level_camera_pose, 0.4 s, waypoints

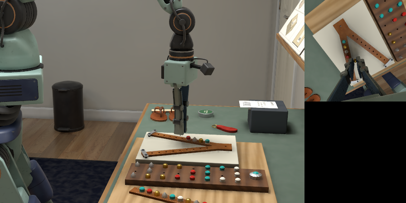R 77 416 1238, 1 100 -1, -41 0 -91, 11. Base. Camera 498, 0 27 96, 100 0 0
R519604560501600499459500409011 B500500500

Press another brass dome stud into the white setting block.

R521605566501600500453500411000
